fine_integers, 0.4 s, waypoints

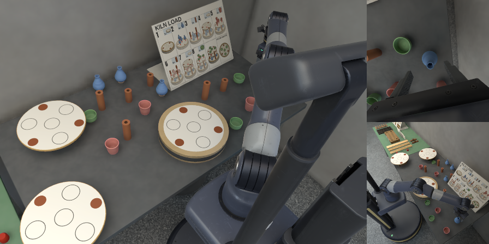R 468 -525 112, 0 0 -100, 7 -100 0, 77. Base. Camera -151 501 974, 48 -44 -75, -61 -79 7
46769,-52490,11225,31389,1076,-32,7700,0,0,0

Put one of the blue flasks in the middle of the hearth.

46729,-52845,4074,31385,1074,-18,7700,-7,13,1
